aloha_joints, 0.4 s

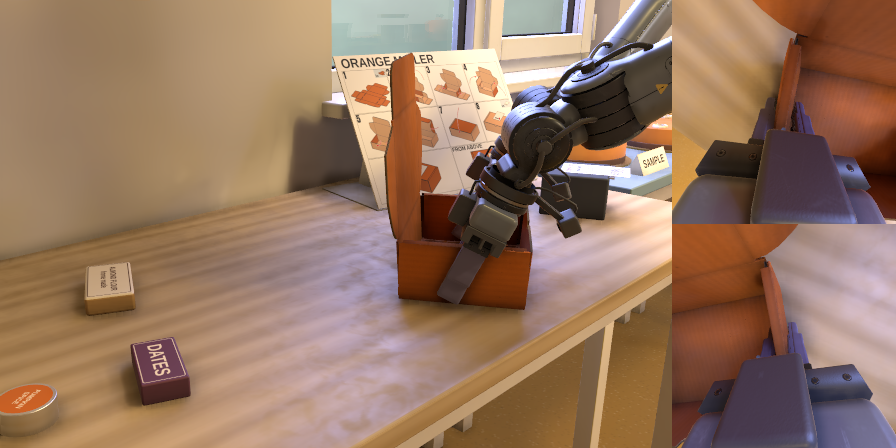R joints -6 9 -50 73 31 -41 32, 351 -85 802, 49 -5 -87, -10 -99 0, 14. L joints -15 -7 -8 78 11 -39 -9, 373 143 801, 41 -4 -91, -9 -100 0, 26. Torso joints 748. Base. Camera 404 945 1133, 14 -94 -30, -99 -14 0
[-0.270, -0.124, -0.143, 1.365, 0.191, -0.679, -0.166, 0.28, -0.104, 0.154, -0.870, 1.276, 0.536, -0.711, 0.554, 0.15, 0.748, 0.000, 0.000, 0.000]

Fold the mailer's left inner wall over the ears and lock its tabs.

[-0.281, -0.119, -0.147, 1.383, 0.201, -0.688, -0.172, 0.00, -0.105, 0.139, -0.900, 1.194, 0.574, -0.614, 0.576, 0.12, 0.746, 0.000, 0.000, 0.000]
